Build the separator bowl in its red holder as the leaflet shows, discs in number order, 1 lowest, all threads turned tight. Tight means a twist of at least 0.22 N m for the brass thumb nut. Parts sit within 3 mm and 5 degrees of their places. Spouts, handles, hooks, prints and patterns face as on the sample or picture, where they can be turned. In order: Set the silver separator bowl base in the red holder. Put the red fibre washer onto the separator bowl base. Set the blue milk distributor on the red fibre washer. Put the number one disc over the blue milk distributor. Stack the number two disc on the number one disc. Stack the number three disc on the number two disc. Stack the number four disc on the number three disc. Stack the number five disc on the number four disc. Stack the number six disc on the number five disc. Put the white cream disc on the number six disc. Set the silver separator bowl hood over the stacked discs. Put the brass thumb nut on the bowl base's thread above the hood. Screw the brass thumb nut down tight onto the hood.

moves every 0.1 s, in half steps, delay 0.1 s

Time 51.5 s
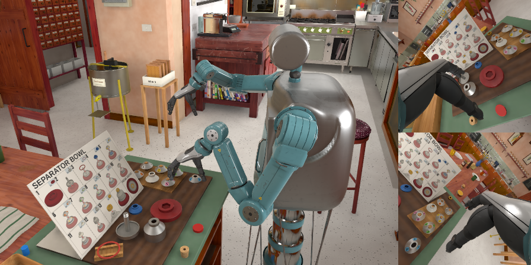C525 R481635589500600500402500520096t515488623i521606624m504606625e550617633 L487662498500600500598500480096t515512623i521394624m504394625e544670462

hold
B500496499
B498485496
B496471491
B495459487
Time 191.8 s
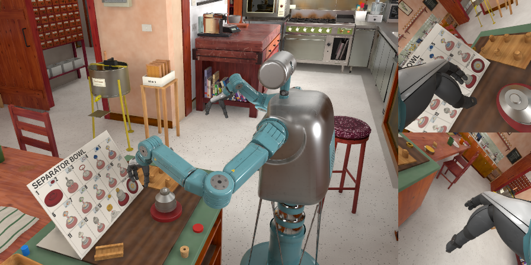C525 R527670665500600500413500548096t515488623i521606624m504606625e599663687 L439679522500600500571500430049t515486624i521421625m504421625e509649462

B500500426
B500500425
B500500426
B500500430
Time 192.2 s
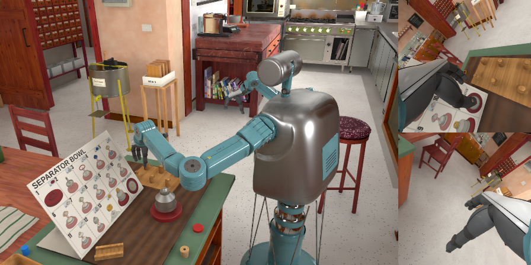C525 R554670680500600500426500567096t515488623i521606624m504606625e629663685 L435679562500600500553500415049t515486624i521421625m504421625e490649487

B500500435
B500500441
B500500450
B500500460
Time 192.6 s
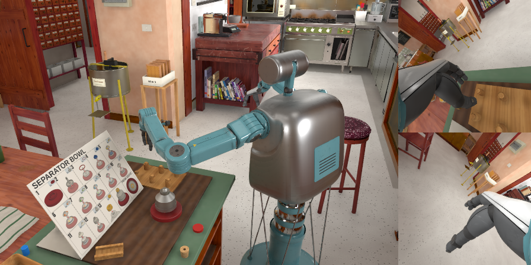C525 R580670689500600500441500581096t515488623i521606624m504606625e654663678 L439678597500600500534500406049t515486624i521421625m504421625e478649513

B500500470
B500500481
hold
hold
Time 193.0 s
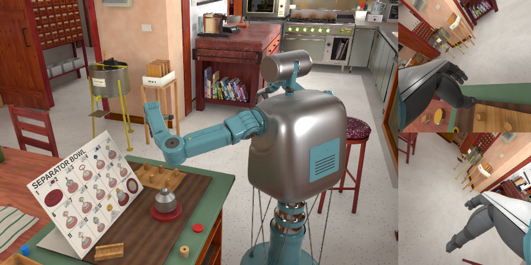C525 R594670691500600500450500587096t515488623i521606624m504606625e666663673 L444678614500600500525500403049t515486624i521421625m504421625e474649526

hold
hold
hold
L478508491t501497500i500502500m500502500
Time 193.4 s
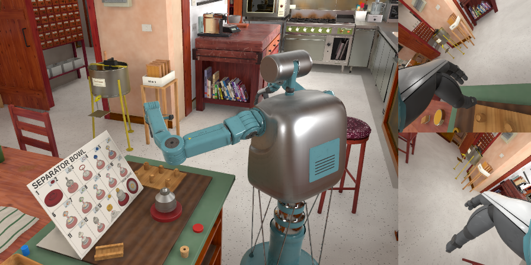C525 R593670691500600500450500586096t515488623i521606624m504606625e666663673 L444678613500600500525500403049t515486624i521421625m504421625e474649525

L458516481500496500500t501495500
L456518480500486500500t501487498i500508499m500505499
L462516483500476500500t500497500i500501501m500501500
L465516485500468500500t500502500
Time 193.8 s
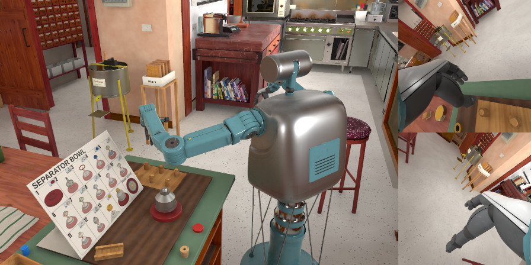C525 R593670691500600500450500586096t515488623i521606624m504606625e666663673 L437681610500600500529500404042t515481624i521424625m504424625e474649525

L465516485500462500500i500497501
L460518482499462502500
L454518481499462502500
L448520478500462500500
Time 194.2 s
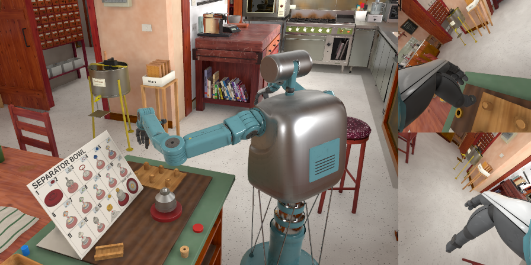C525 R593670691500600500450500586096t515488623i521606624m504606625e666663673 L429685607500600500553500415043t515482624i521423626m504424625e474648523

L445524477500462500500
L443524476499462502500
L443524476499462502500
L441524475500464500500
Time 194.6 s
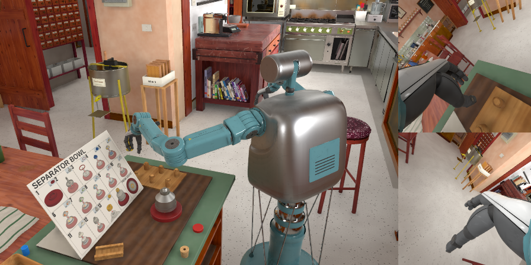C525 R593670691500600500450500586096t515488623i521606624m504606625e666663673 L416690601500600500577500436044t515483624i521423626m504424625e474651526

L443526476500464500500
L450522479499462502500
L459520484499462502500
L461524485499466502500
